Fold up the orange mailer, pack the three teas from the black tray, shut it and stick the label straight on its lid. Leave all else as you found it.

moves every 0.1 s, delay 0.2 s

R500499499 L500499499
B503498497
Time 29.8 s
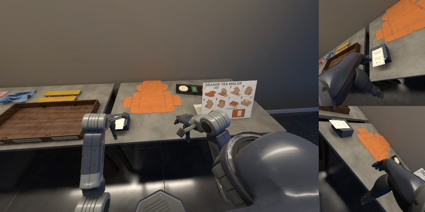C544 R531621330500600500461500592096t515488623i521606624m504606625r487607622l472604602e571631271 L438628338500600500539500408096t515512623i521394624m504394625r487393622l472396602e444629256 E477545

B512492488
L500500500 B524484477
B534477466
B542471458
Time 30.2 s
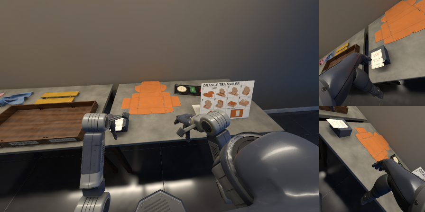C543 R531620331500600501461500592096t515488623i521606624m504606625r487607622l472604602e572631273 L438627339500600500539500408096t515512623i521394624m504394625r487393622l472396602e444629257 E477545

B548467453
B550465450
R501500498 B549466450
B546468453
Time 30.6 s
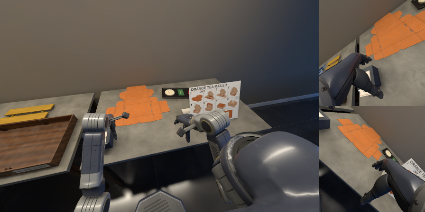C544 R531621330500600500461500592096t515488623i521606624m504606625r487607622l472604602e571631269 L438628338500600500539500408096t515512623i521394624m504394625r487393622l472396602e443628252 E477545

B540472459
B532478468
B522485478
B511493489
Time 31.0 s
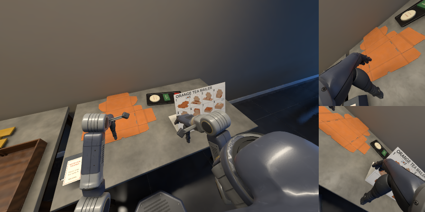C544 R531621330500600500461500592096t515488623i521606624m504606625r487607622l472604602e570631268 L438628337500600499539500408096t515512623i521394624m504394625r487393622l472396602e443628252 E477545

hold
hold
hold
hold
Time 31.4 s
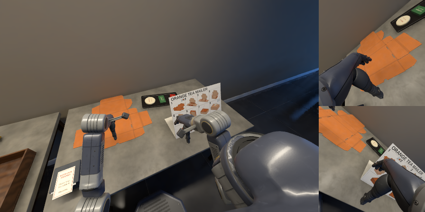C544 R531621329500600500461500592096t515488623i521606624m504606625r487607622l472604602e571631270 L438628337500600500539500408096t515512623i521394624m504394625r487393622l472396602e444629256 E477545

hold
hold
hold
hold
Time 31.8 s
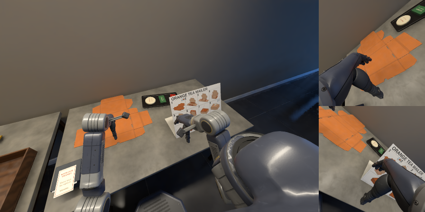C544 R531621330500600500461500592096t515488623i521606624m504606625r487607622l472604602e571631271 L438628338500600499539500408096t515512623i521394624m504394625r487393622l472396602e444628256 E477545

hold
hold
E512504
E538511
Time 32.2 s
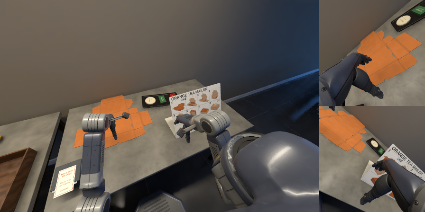C544 R531621330500600500461500592096t515488623i521606624m504606625r487607622l472604602e571631271 L438628338500600500539500408096t515512623i521394624m504394625r487393622l472396602e444628257 E477545

E567520
E583524
E577523
E552515
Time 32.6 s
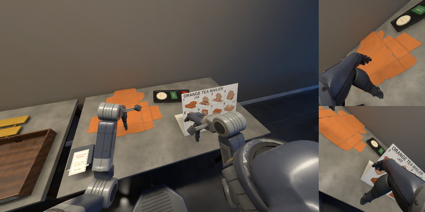C547 R547620324500600500477500597096t515488623i521606624m504606625r487607622l472604602e577630259 L457627348500600500523500403096t515512623i521394624m504394625r487393622l472396602e449628267 E487548

hold
hold
hold
hold
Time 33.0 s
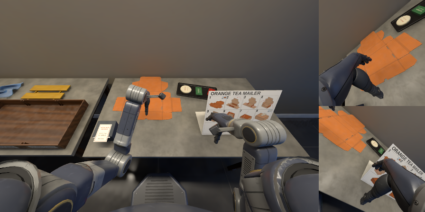C550 R566619313500600500500500600096t515488623i521606624m504606625r487607622l472604602e580629242 L483626356500600500500500400096t515512623i521394624m504394625r487393622l472396602e457627278 E500551

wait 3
Rt517509502i501507497m500503500r500501500
Rt548539497i502520490m500516497r499508497l499502499
Rt560569479i504529482m500529491r498521491l496506496
Rt539589459i505531476m500538481r496526486l492512490
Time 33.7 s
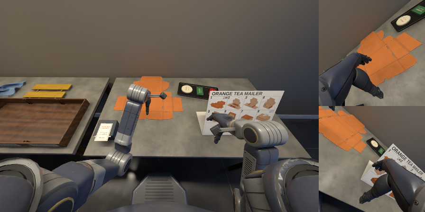C550 R567619312500600500500500600096t524492624i521608623m504608625r487607622l472604602e580629242 L484626356500600500500500400096t515512623i521394624m504394625r487393622l472396602e457627279 E500552

Rt500581455m500530481r496527481l491514487
Rt482551469i502510489m501516488l492514486
Rt483522488i501503496m501505495r499506495l495507493
Rt489506500i501501499m500494505r500498502
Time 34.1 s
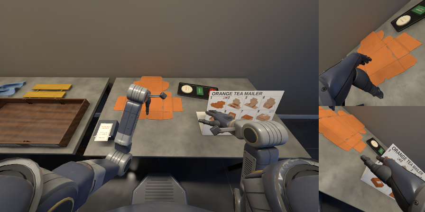C550 R567619312500600500500500600040t574589582i526639602m504649607r483637605l464615594e580629242 L484626356500600500500500400096t515512623i521394624m504394625r487393622l472396602e457627279 E500552

Rt492495509i502492508m500446522r501473517l500494505
Rt487487515i503483513m500400499r505421511l506456517
Rt480481515i502479515m501402458r507401471l515423496
Rt479483509i501483510m502442442r506427445l515427462
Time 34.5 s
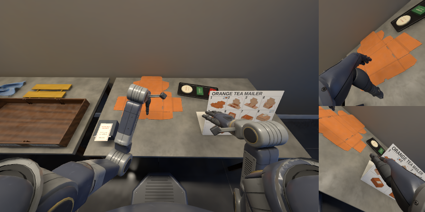C550 R567619312500600500500500600014t556598582i528635606m504620623r484626613l461616593e580629242 L484626356500600500500500400096t515512623i521394624m504394625r487393622l472396602e457627279 E500552

Rt485492502i500491504m501485461r503472449l519462452
Rt493497499l507494470
Rt499497502i500500499m500500493r500500494l500500491
Rt500497502i500499500m500501495r500501495l500501495
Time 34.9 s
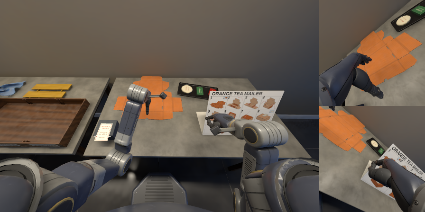C550 R567619312500600500500500600000t534581594i529611622m505540571r490536568l479537567e580629242 L484626356500600500500500400096t515512623i521394624m504394625r487393622l472396602e457627279 E500552

R499499501501500500500t500499500i501502499
R499498505502500500500t500499500i501503498e498501504
R499496510504500500500i501504498l500500499e495502507
R498494516506500500500t500499500e492503509
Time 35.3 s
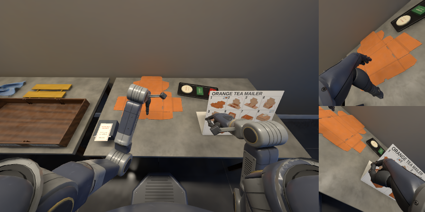C550 R566619313500600501500499600000t533579594i528607624m505540564r490537559l478537555e580629242 L484626356500600500500500400096t515512623i521394624m504394625r487393622l472396602e457627279 E500552

R497494520508500500500e488504510
R496494523509500500500e485506510
R496494524509500500500e482506510
R497496524509501499500e479505509
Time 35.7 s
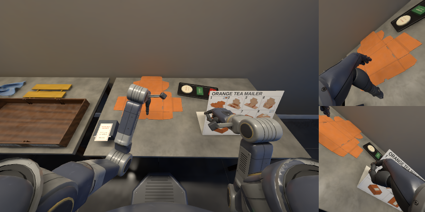C550 R566617321500599510500490599000t533578594i528606624m505540564r491537559l478537554e577630245 L484626356500600500500500400096t515512623i521394624m504394625r487393622l472396602e457627279 E500552

R497499523508501498500e477505506
R496502521507501498500e477504503
R496505518505501498500e477503500
R497508514504501497500e479503497
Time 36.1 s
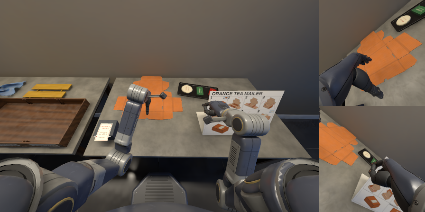C550 R565616332501598522501478598000t533578594i528606624m505540564r491537559l478537554e569633249 L484626356500600500500500400096t515512623i521394624m504394625r487393622l472396602e458627279 E500552

R498511511503501496500e481503494
R499512508502501496500e484502493
R499511506501500496500e487501493
R499510503501500496500
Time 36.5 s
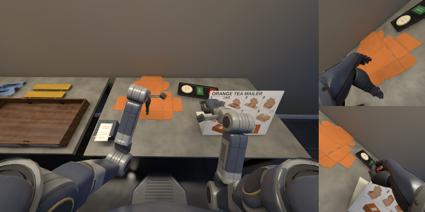C550 R564620339506596526501474596000t533578594i528606624m505540564r491537559l478537554e560634248 L484626356500600500500500400096t515512623i521394624m504394625r487393622l472396602e458627279 E500552

R499508501500500497500
R499505500500500498500
hold
hold
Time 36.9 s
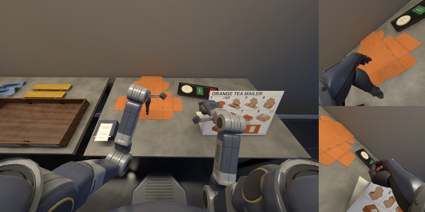C550 R564624341511596527500473596000t533578594i528606624m505540564r491537559l478537554e556634245 L484626356500600500500500400096t515512623i521394624m504394625r487393622l472396602e458627279 E500552

R500499499
hold
hold
R500498498
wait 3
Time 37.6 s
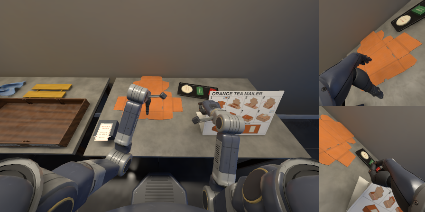C550 R564624341511596527500473596000t533578594i528606624m505540564r491537559l478537554e555634245 L484626356500600500500500400096t515512623i521394624m504394625r487393622l472396602e458627279 E500552

Lt509495502i500496498m500499500
Lt540471500i501488494m500489498r500496499l500499499
Lt559440485i504472483m500473493r498485494l497496497
Lt549415465i505464474m500465486r497476489l493488491
Lt507411452i505471476m500470483r496473484l489482485
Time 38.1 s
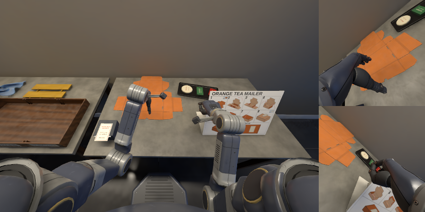C550 R564624341511596527500473596000t533578594i528606624m505540564r491537559l478537554e555634245 L484626356500600500500500400094t540498625i521390622m504387625r487391621l472396602e458627279 E500552

Lt483438464i503486486r497482487l491484485
Lt483472483i501496495m500491492l494490488
Lt488492498i501500500m500499500r499496496l498497496
Lt494504507i501505505m501534518r500513509l499500500
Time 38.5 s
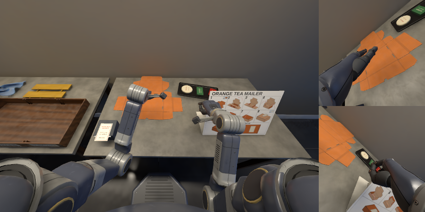C550 R564624341511596527500473596000t533578594i528606624m505540564r491537559l478537554e555634245 L484626356500600500500500400031t565402577i527359601m504353608r483362605l462380589e458627279 E500552

Lt489511514i502516513m501589509r503560518l503531517
Lt483517516i502525517m501604465r507597489l513572506
Lt477518511i502517511m501571440r507584448l517580471
Lt483512505i501510505r505543440l511553453
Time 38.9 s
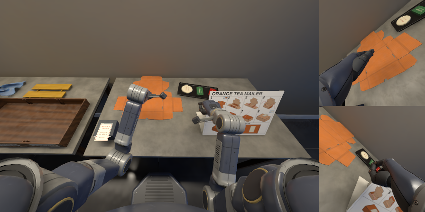C550 R564624341511596527500473596000t533578594i528606624m505540564r491537559l478537554e555634245 L484626356500600500500500400000t553406587i528372612m505413625r484398621l463395600e458627279 E500552

Lt491504500i501502500r501508466
Lt498503501i500501500m500499494l503500487
Lr500499495l501499495
L499500501t500502501m500500499l500499496
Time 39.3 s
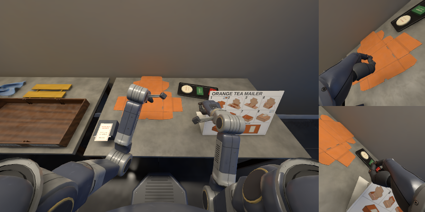C550 R564624341511596527500473596000t533578594i528606624m505540564r491537559l478537554e555634245 L484626356500600500500500400000t533420594i529391623m505460566r490463563l478464559e458627279 E500552

L498502507501501500500t500501500r500499497l500500498
L495506517502502501500t499501500l500499499
L491510527503503502500i501497498l500499499e492497508
L487515536505504502500e487497510
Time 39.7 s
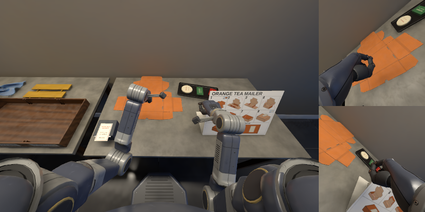C550 R564624341511596527500473596000t533578594i528606624m505540564r491537559l478537554e555634245 L484627359500600501499501400000t533421595i528393624m505460564r490462559l478463555e457627279 E500552

L480520543506504502500e484496510
L472523547507503502500e482495510
L464526548508502502500i500496498e480494510
L456530547508502502500e478495509
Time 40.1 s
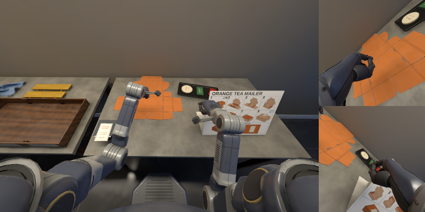C550 R564624341511596527500473596000t533578594i528606624m505540564r491537559l478537554e555634245 L477634376496600507493507400000t532422595i529394624m505460564r490462559l478462554e453625283 E500552

L448531543508500502500e476494508
L441531536508498503500e475494506
L438529528508497503500e476494504
L439526520507497503500e478495502
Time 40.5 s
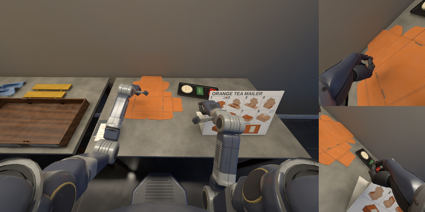C550 R564624340511596527500473596000t533578594i528606624m505540564r491537559l478537554e555634245 L457647396493598517492517402000t532422595i528394624m505460564r490462559l478462554e443622287 E500552

L444522513506496503500e481496501
L453517507505496503500e485496500
L466511503504497503500e490497500
L481506500
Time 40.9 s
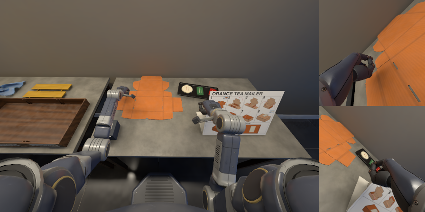C550 R564624340511596527500473596000t533578594i528606624m505540564r491537559l478537554e556634245 L431658405488596525496525403000t532422595i528394624m505460564r490462559l478462554e434620289 E500552

hold
hold
hold
L500499499
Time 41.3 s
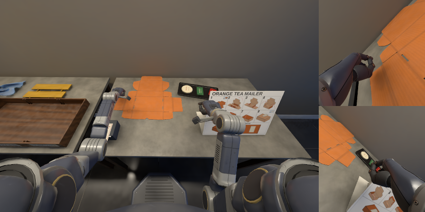C550 R564624340511596527500473596000t533578594i528606624m505540564r491537559l478537554e555634245 L424661406485595527497527404000t532422595i528394624m505460564r490462559l478462554e431619288 E500552

R498502503
R491511518
R484520533500501499500
R480526543
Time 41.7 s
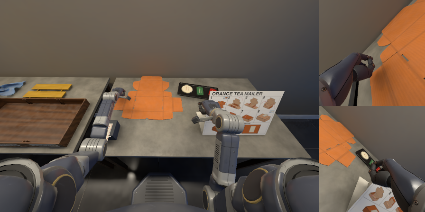C550 R563625342511596527500473596000t533578594i528606624m505540564r491537559l478537554e556634245 L424661406485595527497527404000t532422595i528394624m505460564r490462559l478462554e431619289 E500552

R477529549501501499500
R475530552501501499500
R474531553501501499500 L501498499501499500500
R475531554
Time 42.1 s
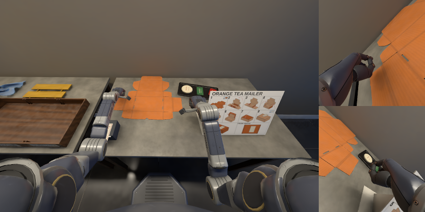C550 R554637362513596526501473596000t533578594i528606624m505540564r491537559l478537554e562633255 L424661406485595527497527404000t532422595i528394624m505460564r490462559l478462554e431619288 E500552

R475531553501501499500 L500499498
R476530550
R477527547501501500500
R480524542501501500500
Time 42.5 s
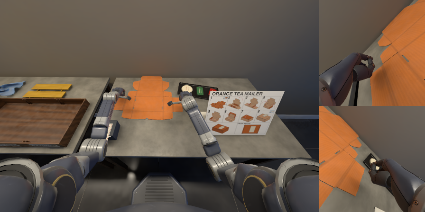C550 R543651385516595526502474596000t533578594i528606624m505540564r491537559l478537554e566628274 L424661405485595528498528404000t532422595i528394624m505460564r490462559l478462554e431620288 E500552

R484519534
R491510518
R497502505
hold
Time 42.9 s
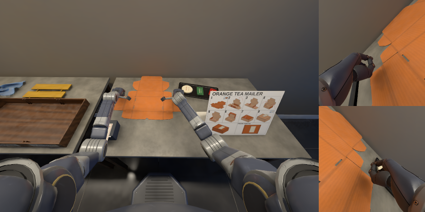C550 R536660402516595526502473596000t533578594i528606624m505540564r491537559l478537554e562620290 L424661405485595528498528404000t532422595i528394624m505460564r490462559l478462554e432620287 E500552

R501499498501500500500
L501499499
hold
hold
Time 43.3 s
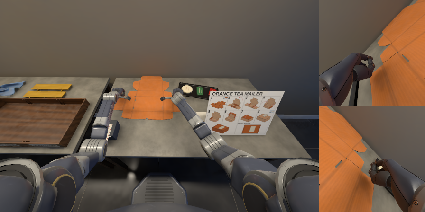C550 R535661402516595527502473596000t533578594i528606624m505540564r491537559l478537554e561619292 L424661405485595528498528404000t532422595i528394624m505460564r490462559l478462554e431620288 E500552

R500499499
L501498498
hold
hold
hold
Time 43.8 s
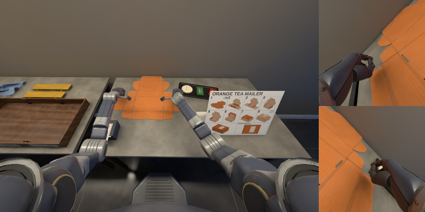C550 R535661402516595527502473596000t533578594i528606624m505540564r491537559l478537554e561619292 L424660405485595528498528404000t532422595i528394624m505460564r490462559l478462554e432620287 E500552

R501517500 L500517499
R501533500 L500532499
R500530499 L501529499
R499515499 L502515499
R500507498 L502506498
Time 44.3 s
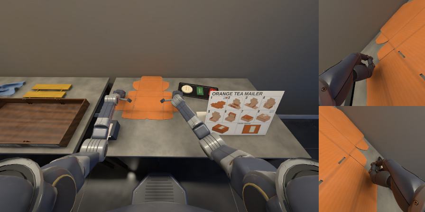C550 R536668403516595527502473596000t533578594i528606624m505540564r491537559l478537554e560619292 L424668405485595528498528404000t532422595i528394624m505460564r490462559l478462554e432620288 E500552

R499504496 L502503496
R498504492i501503498 L503503492
R498503487i501503497 L506502487i501496497
R509502480499499500500 L516501477499499500500i501497497
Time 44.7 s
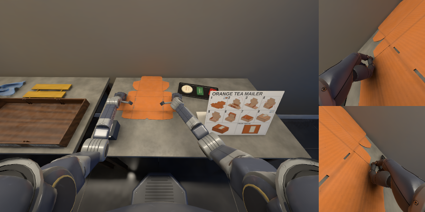C550 R535672403516595527502472596000t533578594i528607624m505540564r491537559l478537554e559619292 L425672405485595528498528404000t532422595i528394624m505460564r490462559l478462554e433620288 E500552

R522501476499498500500i501501497 L527501467499497500500i502497497
R529501475500497500500i501500498 L532500462500497500500i502499497
R530500476500496500500i500499498 L532499463500497500500i502500497
R526499480500496500500i500501498 L527499468499496500500i501501498
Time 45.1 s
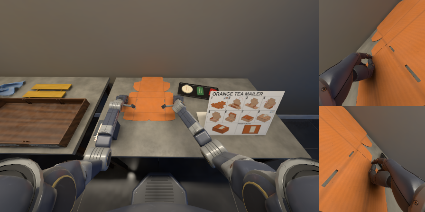C550 R539673395516595527501472596000t533578594i529612620m505540564r491537559l478537554e563624283 L432673395485595528500528404000t532422595i528389621m505460564r490462559l478462554e437626278 E500552

R520499484499497500500i500499501 L521499472499496500500i501498498
R515500487499497500500i500497503 L515500477500497500500i500501501
R512500490500497500500 L512500481500498500500i500499501
R507501494i499495503 L507500488i499500502
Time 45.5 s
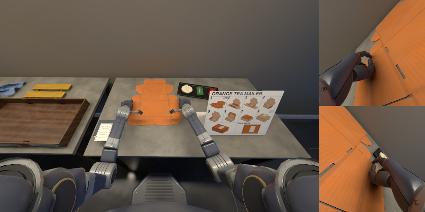C550 R549673387514595528496472596000t533578594i529613618m505540564r491537559l478537554e566629272 L442673382483595527505528404000t532422595i530389618m505460564r490462559l478462554e443632265 E500552

R503501497 Li499502502
Ri498494503 Li499505503
Ri499496502
R500500499499501499500i499495502 L500499500i499503502
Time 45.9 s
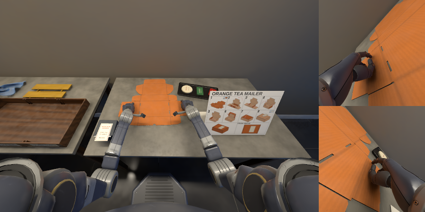C550 R553673385513595529493471596000t533578594i530613620m505540564r491537559l478537554e567630269 L446673377483595526507528404000t532422595i529387619m505460564r490462559l478462554e445633260 E500552

R499494500499503499500i499494502 L499493500500502500500i499504502
R498489503499505500500i498493503 L496488504500504500500
R494490510i499496502 L489490515500504500500i500501501
R490495516i500501500 L482495525i501499499
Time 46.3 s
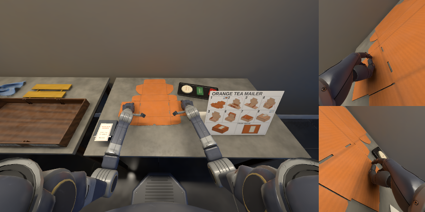C550 R552672385514595529495472596000t533578594i529610621m505540564r491537559l478537554e567630269 L446672377483595527506528404000t532422595i528390621m505460564r490462559l478462554e445633260 E500552

R488499518i501503499e502490524 L479499528
R489500516 L481500525
R493503508 L489503514i500499500
R497507501 L497507503
